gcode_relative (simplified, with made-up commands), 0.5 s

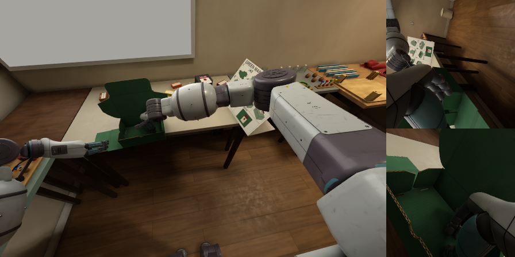R 696 145 22, -1 0 -100, 87 50 -1, 20, tips 20 37 153, 30 76 153, 6 79 154. L 578 396 98, 67 -7 -74, 13 99 2, 86, tips 21 -5 154, 30 -111 155, 6 -111 155. Base. Head -10 50. Camera 173 -13 618, 63 -11 -77, -17 -98 0

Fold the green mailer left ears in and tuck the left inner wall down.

T1 G91 G1 X0.0 Y0.0 Z0.0 A0.0 B0.0 C0.0 S23.0
T1 M100 (thumb) 0.0 -2.3 1.1
T1 M100 (index) 0.0 0.9 0.2
T1 M100 (middle) 0.0 0.9 -0.2
T2 G91 G1 X-31.9 Y47.5 Z-71.9 A-4.3 B-30.5 C9.9 S85.6
